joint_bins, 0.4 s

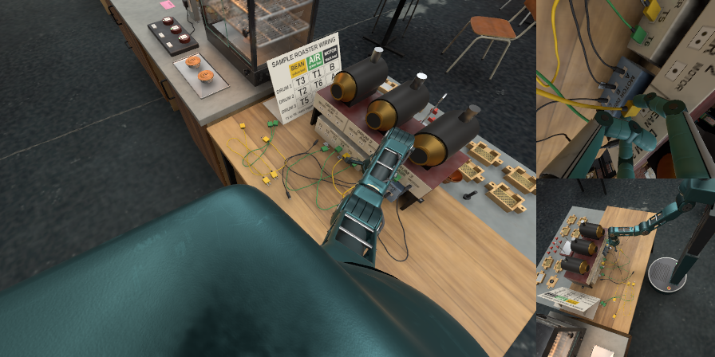R joints -25 42 55 2 -103 20, 624 231 151, 57 7 -82, 82 8 57, 31, tips 0 29 106, 18 11 151, -17 10 150. Torso joints 835. Base. Head 61 60. Camera 62 58 852, 24 43 -87, 87 -49 0

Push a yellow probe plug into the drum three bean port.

129 135 113 128 135 126 28 128 128 128 128 128 128 128 128 128 128 128 128 128 128 128
